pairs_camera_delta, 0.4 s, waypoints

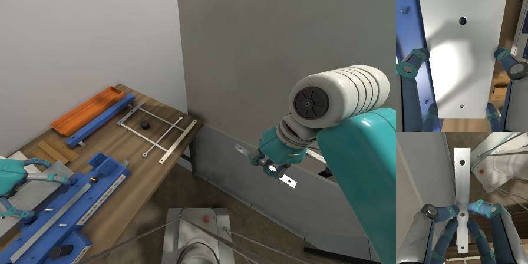R 173 78 344, 1 57 82, -100 7 -4, 20, tips 0 -14 122, 19 0 123, 0 19 123, -16 0 123. L -430 150 357, 0 57 82, -97 19 -14, 112, tips 0 63 124, 62 0 124, 0 -63 123, -62 0 123. Base. Head 0 55. Camera 453, 0 -57 -82

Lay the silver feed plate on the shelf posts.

R: position x=+0 y=+0 z=+0 rotation rx=+0.2 ry=+0.0 rz=+0.0 grip=-15 thumb thumb_x=+0 thumb_y=+8 thumb_z=-4 index index_x=-13 index_y=+0 index_z=-6 middle middle_x=+0 middle_y=-13 middle_z=-6 ring ring_x=+13 ring_y=+0 ring_z=-6 | L: position x=+2 y=+3 z=+1 rotation rx=+0.0 ry=-0.6 rz=-0.9 grip=-15 thumb thumb_x=+0 thumb_y=-8 thumb_z=+1 index index_x=-16 index_y=+0 index_z=+2 middle middle_x=-1 middle_y=+17 middle_z=+2 ring ring_x=+17 ring_y=+0 ring_z=+2 | base forward=+1 left=+0 turn_left=+0.0
